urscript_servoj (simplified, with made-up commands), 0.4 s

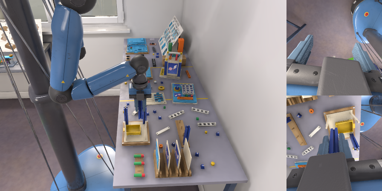R joints 11 -25 136 0 -111 101, 266 -253 230, 1 0 -100, -93 37 -1, 23. L joints 90 -8 121 0 -113 -90, 80 509 219, 0 0 -100, 0 -100 0, 94. Torso joints 840. Base. Camera -22 -918 846, 33 73 -60, 91 -41 0
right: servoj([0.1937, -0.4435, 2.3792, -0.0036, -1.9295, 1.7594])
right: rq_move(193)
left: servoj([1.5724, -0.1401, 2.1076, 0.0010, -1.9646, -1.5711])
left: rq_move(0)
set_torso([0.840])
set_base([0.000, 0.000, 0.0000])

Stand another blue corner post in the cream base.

right: servoj([0.1300, -0.6876, 2.4665, -0.0017, -1.7804, 1.8245])
right: rq_move(228)
left: servoj([1.5679, -0.1407, 2.1082, 0.0000, -1.9647, -1.5671])
set_base([0.000, 0.000, -0.0001])
